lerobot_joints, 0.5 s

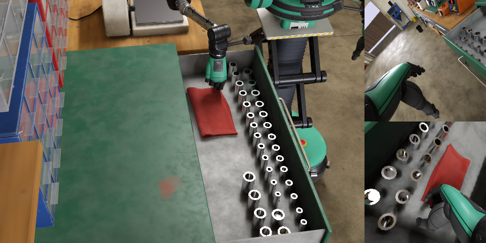R joints -49 64 52 135 71 -92 27, 263 -380 35, -52 0 -86, 85 -6 -51, 29, tips 15 16 125, 16 77 125, 7 44 74, -10 41 66, -21 39 59. L joints 105 14 -69 80 61 -97 59, 566 -16 301, 0 0 -100, -100 0 0, 96, tips 15 12 123, 21 -106 124, 4 -106 125, -13 -107 122, -28 -104 102. Torso joints 267. Camera 1527 -684 1181, -68 9 -73, 13 99 0
{"right_j1.pos": -48.6, "right_j2.pos": 64.1, "right_j3.pos": 51.8, "right_j4.pos": 135.4, "right_j5.pos": 71.5, "right_j6.pos": -92.1, "right_j7.pos": 26.5, "right_grip.pos": 30, "right_thumb_x.pos": 15.2, "right_thumb_y.pos": 16.3, "right_thumb_z.pos": 124.6, "right_index_x.pos": 15.6, "right_index_y.pos": 76.9, "right_index_z.pos": 125.4, "right_middle_x.pos": 6.6, "right_middle_y.pos": 43.6, "right_middle_z.pos": 74.4, "right_ring_x.pos": -9.7, "right_ring_y.pos": 40.5, "right_ring_z.pos": 65.9, "right_little_x.pos": -20.9, "right_little_y.pos": 39.0, "right_little_z.pos": 59.2, "left_j1.pos": 105.0, "left_j2.pos": 14.0, "left_j3.pos": -69.3, "left_j4.pos": 79.5, "left_j5.pos": 61.0, "left_j6.pos": -97.0, "left_j7.pos": 58.7, "left_grip.pos": 100, "left_thumb_x.pos": 15.1, "left_thumb_y.pos": 12.0, "left_thumb_z.pos": 123.1, "left_index_x.pos": 21.1, "left_index_y.pos": -105.7, "left_index_z.pos": 124.2, "left_middle_x.pos": 4.0, "left_middle_y.pos": -106.2, "left_middle_z.pos": 125.3, "left_ring_x.pos": -12.5, "left_ring_y.pos": -106.9, "left_ring_z.pos": 121.5, "left_little_x.pos": -28.1, "left_little_y.pos": -104.4, "left_little_z.pos": 102.2, "t1.pos": 267.1}

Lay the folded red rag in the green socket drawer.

{"right_j1.pos": -44.7, "right_j2.pos": 65.4, "right_j3.pos": 56.5, "right_j4.pos": 135.7, "right_j5.pos": 76.8, "right_j6.pos": -98.3, "right_j7.pos": 27.2, "right_grip.pos": 31, "right_thumb_x.pos": 15.3, "right_thumb_y.pos": 16.3, "right_thumb_z.pos": 124.6, "right_index_x.pos": 14.6, "right_index_y.pos": 77.8, "right_index_z.pos": 125.4, "right_middle_x.pos": 6.6, "right_middle_y.pos": 43.6, "right_middle_z.pos": 74.5, "right_ring_x.pos": -9.7, "right_ring_y.pos": 40.5, "right_ring_z.pos": 66.0, "right_little_x.pos": -21.5, "right_little_y.pos": 39.1, "right_little_z.pos": 58.6, "left_j1.pos": 105.0, "left_j2.pos": 14.0, "left_j3.pos": -69.3, "left_j4.pos": 79.5, "left_j5.pos": 61.0, "left_j6.pos": -97.0, "left_j7.pos": 58.7, "left_grip.pos": 100, "left_thumb_x.pos": 15.1, "left_thumb_y.pos": 12.0, "left_thumb_z.pos": 123.1, "left_index_x.pos": 21.1, "left_index_y.pos": -105.7, "left_index_z.pos": 124.2, "left_middle_x.pos": 4.0, "left_middle_y.pos": -106.2, "left_middle_z.pos": 125.3, "left_ring_x.pos": -12.5, "left_ring_y.pos": -106.9, "left_ring_z.pos": 121.5, "left_little_x.pos": -28.1, "left_little_y.pos": -104.4, "left_little_z.pos": 102.2, "t1.pos": 267.1}
